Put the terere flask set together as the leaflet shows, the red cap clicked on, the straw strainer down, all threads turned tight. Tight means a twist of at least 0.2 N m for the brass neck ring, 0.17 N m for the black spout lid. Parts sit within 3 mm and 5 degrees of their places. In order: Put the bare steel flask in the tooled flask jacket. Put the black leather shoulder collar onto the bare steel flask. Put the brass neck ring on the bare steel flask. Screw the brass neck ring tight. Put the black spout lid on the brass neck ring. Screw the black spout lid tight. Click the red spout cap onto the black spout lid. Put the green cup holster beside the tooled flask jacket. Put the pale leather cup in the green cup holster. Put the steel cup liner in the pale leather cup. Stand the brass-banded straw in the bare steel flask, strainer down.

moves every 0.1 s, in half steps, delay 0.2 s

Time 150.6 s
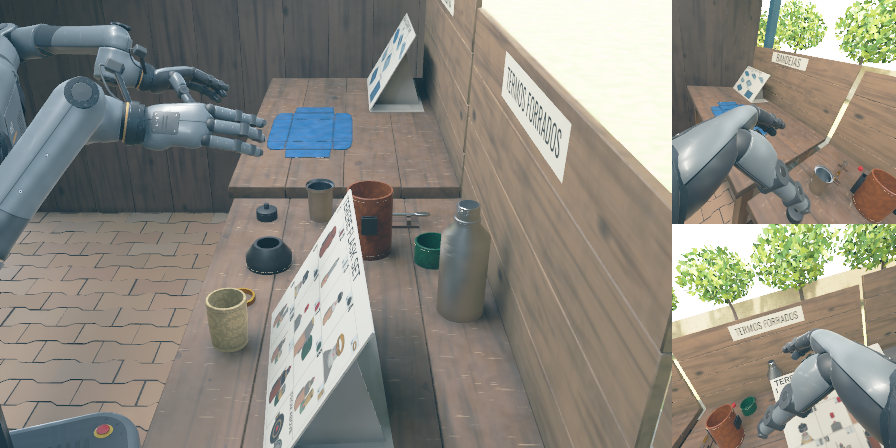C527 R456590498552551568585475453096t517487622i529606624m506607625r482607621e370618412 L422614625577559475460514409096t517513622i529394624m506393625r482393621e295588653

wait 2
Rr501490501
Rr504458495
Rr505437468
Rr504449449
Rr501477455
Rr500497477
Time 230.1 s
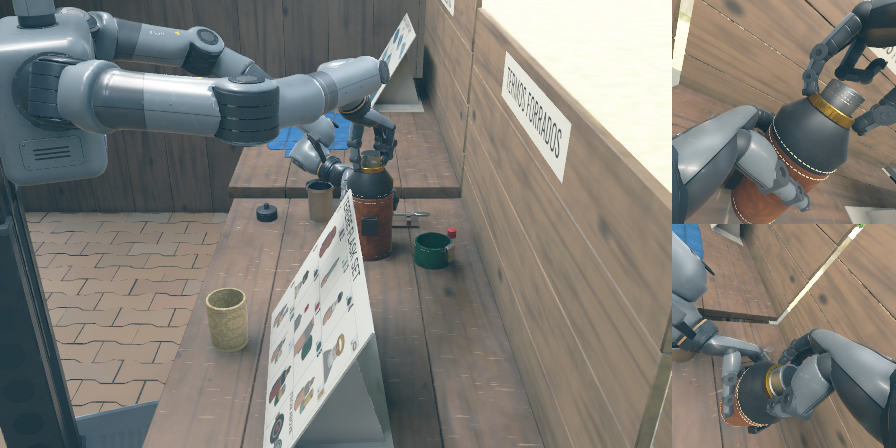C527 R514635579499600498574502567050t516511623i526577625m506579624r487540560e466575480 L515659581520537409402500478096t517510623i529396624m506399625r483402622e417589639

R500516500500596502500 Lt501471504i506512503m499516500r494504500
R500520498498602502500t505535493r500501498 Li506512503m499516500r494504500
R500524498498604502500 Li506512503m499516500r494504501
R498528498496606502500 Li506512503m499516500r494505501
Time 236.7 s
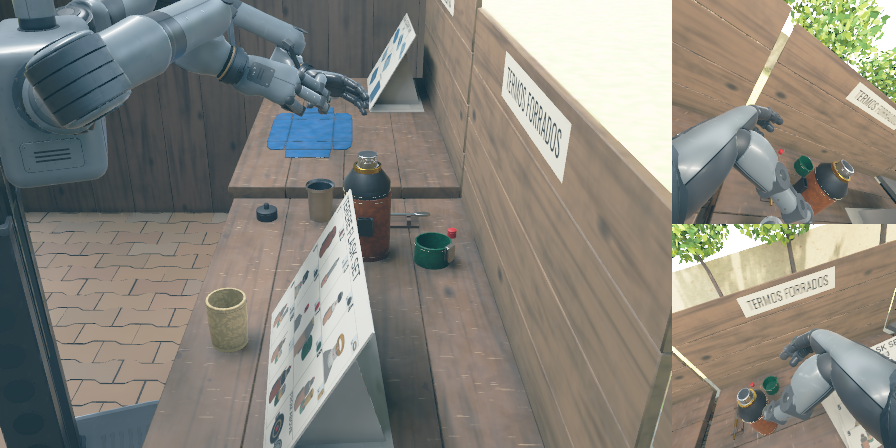C527 R482589540535563569587506450071t517503624i528590625m506591624r487540567e427551433 L497619638521537409402500478096t517521617i530386618m506385620r481386617e393557660

R449508555527488535500e518504506
R441502561531486541500e518502510
R433492567535486547500e522506512
R429482571539486553500e526508514
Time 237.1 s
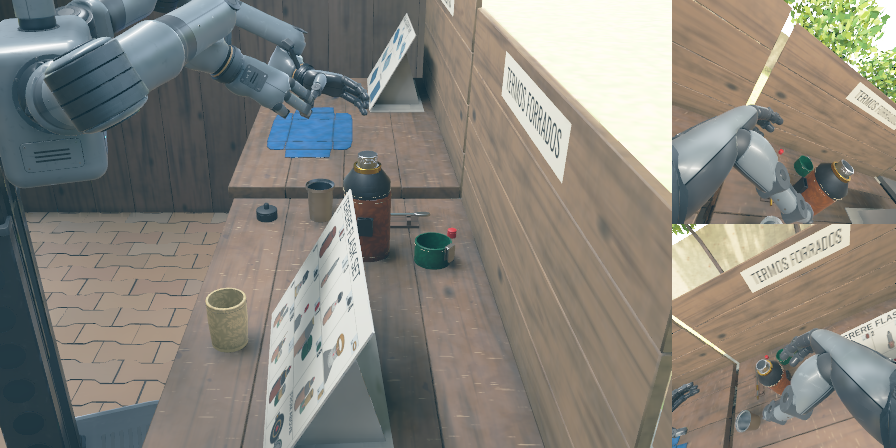C527 R473591550517556581586532460071t517503624i528590625m506591624r487540567e431552435 L497619638521537409402500478096t517521617i530386618m506385620r481386617e393557660

R427470571543488559500e526508516
R425456571545490565500e528508519
R429442569545494569500e532510523
R439428567547496573500e531508527
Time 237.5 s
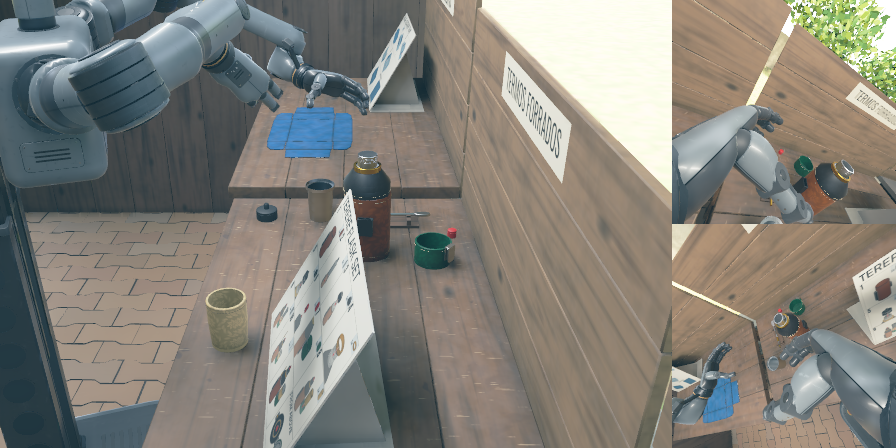C527 R457586566491532594568571482071t517503624i528590625m506591624r487540567e437554438 L497619638521537409402500478096t517521617i530386618m506385620r481386617e393556660

R451418565546500579500e533508527
R469410559544504585500e533508531
R489408556540510589500e535510533
R511414554538516591500e535508537
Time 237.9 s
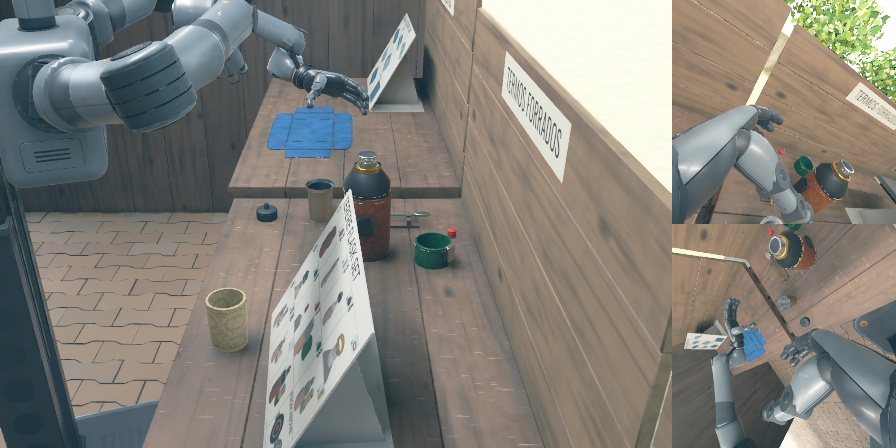C527 R443570581483491598521597512071t517503624i528590625m506591624r487540567e444555444 L497619638521537409402500478096t517521617i530386618m506385620r481386617e393557660

R533424553534520595500e533506539
R553438549526524597500e531504541 L500500500
R569458549520528596500e533506545
R577478549514530596500e531500549
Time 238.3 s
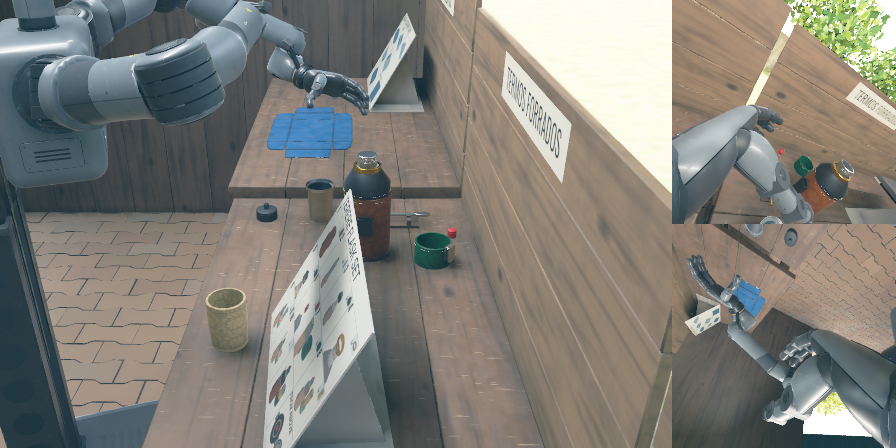C527 R446551592512462592460583539071t517503624i528590625m506591624r487540567e451556452 L497619638521537409402500478096t517521617i530386618m506385620r481386617e393557660

R577498549508532596500e527496549
R573516547502532594500e523492550
R563532547496532592500e521488552
R551538545494532590500e519486554
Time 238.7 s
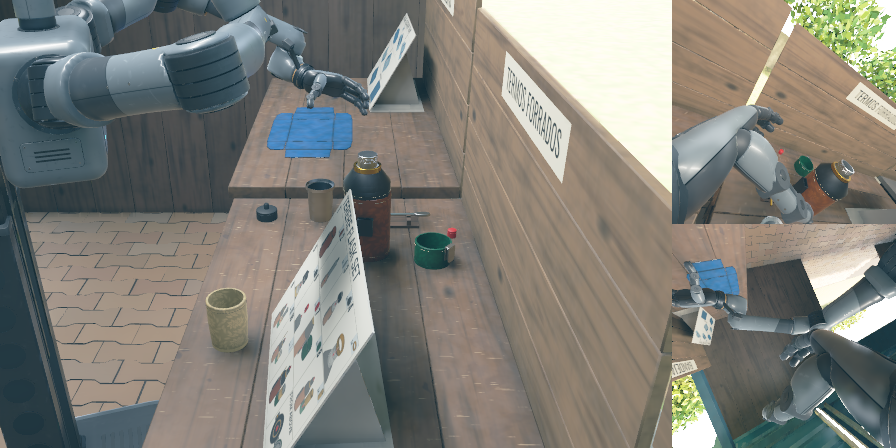C527 R463546603555477581427535559071t517503624i528590625m506591624r487540567e458555462 L497619638521537409402500478096t517521617i530386618m506385620r481386617e393557660

R535546543490530586500e515482556
R519550540488530582500e511478556
R505552538487528578500e507476556
R493552534485528574500e503472554
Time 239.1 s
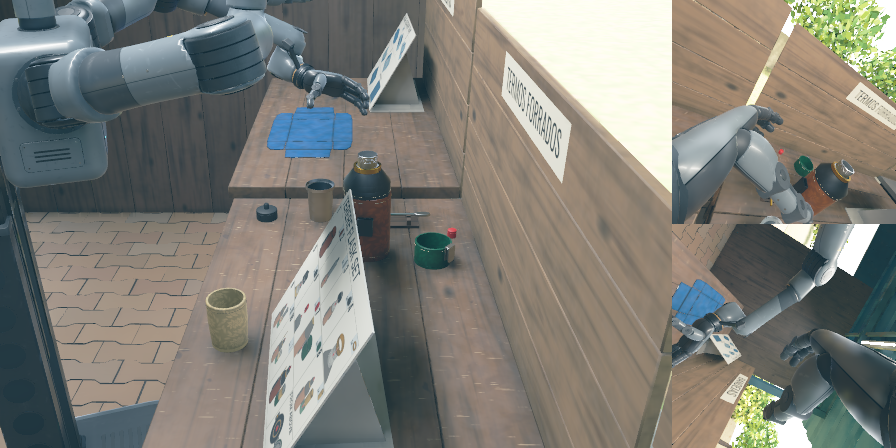C527 R475557612572524565435490576071t517503624i528590625m506591624r487540567e462552474 L497619638521537409402500478096t517521617i530386618m506385620r481386617e393557660

R483552528481528570500e499472552
R474550523481526566500e497474550
R468548519481526560500e495474546
R464546513479524552500e493474544
